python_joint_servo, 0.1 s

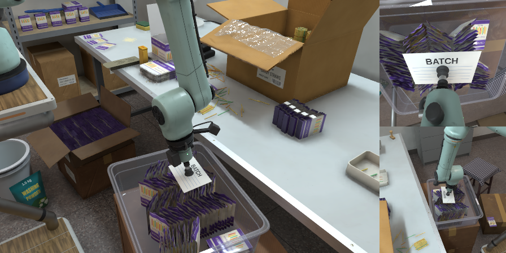R joints 38 64 -4 103 52 3 92, 608 -428 755, 14 -15 -98, -5 -99 15, 0. Camera 234 -959 1328, 48 68 -55, 82 -58 0
arm.servo_j([0.658, 1.116, -0.074, 1.790, 0.902, 0.046, 1.597])
arm.gripper.move(0.000)

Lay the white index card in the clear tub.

arm.servo_j([0.640, 1.135, -0.103, 1.771, 0.894, 0.090, 1.609])
